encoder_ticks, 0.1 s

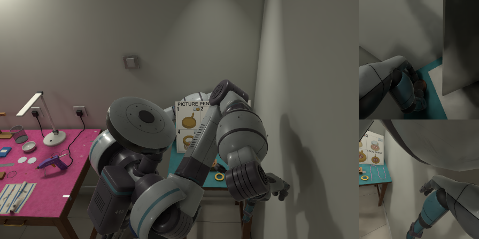R joints 152 -22 55 143 69 116 57, 329 -387 382, 0 0 -100, 100 0 0, 119, tips 21 -14 152, 30 130 154, 6 130 155. L joints 92 41 -48 81 68 -66 -9, 904 254 4, 0 0 -100, -81 58 0, 17, tips 25 -32 133, 26 -84 135, 8 -54 89. Torso joints 319. Base. Camera -146 -704 1145, 42 67 -60, 81 -58 -8
3778,1801,2672,3672,2831,3365,2695,119,21,-14,152,30,130,154,6,130,155,3092,2520,1500,2966,2826,1291,1944,17,25,-32,133,26,-84,135,8,-54,89,319,0,0,2048

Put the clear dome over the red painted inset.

3778,1801,2672,3672,2831,3365,2695,119,21,-14,152,30,130,154,6,130,155,3096,2522,1500,2970,2827,1285,1947,2,24,-34,132,26,-81,134,8,-54,85,319,0,0,2048
